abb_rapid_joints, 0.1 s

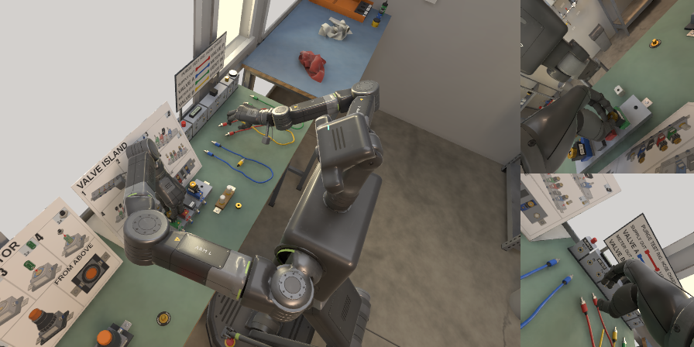R joints 100 91 -125 124 1 -34 70, 449 -399 106, 44 -19 -88, 89 25 39, 28, tips 15 25 125, 24 68 125, 6 68 125, -10 40 66, -22 39 60. L joints 92 10 -104 64 122 -104 -136, 442 62 101, 0 -1 -100, 99 -17 0, 7, tips 16 -37 122, 23 -65 125, 5 -53 121, -10 -42 56, -22 -42 51. Torso joints 290. Base. Camera 91 487 1065, 14 -59 -79, -89 -43 17
T_ROB_R: MoveAbsJ [100.2,90.9,-124.5,124.3,1.5,-33.7,70.1], vmax, fine, tool0;
T_ROB_R: g_MoveTo 28.1;
T_ROB_R: Set_thumb [15.1,25.2,124.5];
T_ROB_R: Set_index [24.2,68.3,125.4];
T_ROB_R: Set_middle [6.2,68.4,125.4];
T_ROB_R: Set_ring [-9.9,40.4,65.9];
T_ROB_R: Set_little [-21.5,38.8,59.8];
T_ROB_L: MoveAbsJ [92.1,10.1,-103.9,64.1,121.7,-103.6,-136.3], vmax, fine, tool0;
T_ROB_L: g_MoveTo 6.6;
T_ROB_L: Set_thumb [16.3,-37.2,122.4];
T_ROB_L: Set_index [23.0,-64.8,125.5];
T_ROB_L: Set_middle [5.5,-52.8,121.4];
T_ROB_L: Set_ring [-10.3,-41.9,56.5];
T_ROB_L: Set_little [-21.8,-41.7,51.4];
Set_torso [289.9];
Set_base [0.0,0.0,0.0];

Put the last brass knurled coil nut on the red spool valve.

T_ROB_R: MoveAbsJ [100.2,90.7,-124.5,124.2,1.5,-33.7,70.1], vmax, fine, tool0;
T_ROB_R: g_MoveTo 30.5;
T_ROB_R: Set_thumb [15.1,23.2,124.5];
T_ROB_R: Set_index [24.2,70.2,125.4];
T_ROB_R: Set_middle [6.2,70.4,125.5];
T_ROB_R: Set_ring [-9.9,40.5,65.1];
T_ROB_R: Set_little [-21.3,38.8,59.8];
T_ROB_L: MoveAbsJ [92.0,10.4,-104.2,64.5,121.5,-103.7,-136.2], vmax, fine, tool0;
T_ROB_L: g_MoveTo 0.0;
T_ROB_L: Set_thumb [15.3,-53.2,115.4];
T_ROB_L: Set_index [22.0,-52.8,121.5];
T_ROB_L: Set_middle [5.8,-51.1,120.2];
T_ROB_L: Set_ring [-10.6,-42.0,56.5];
T_ROB_L: Set_little [-21.3,-41.4,51.5];
Set_base [-0.1,0.2,0.0];
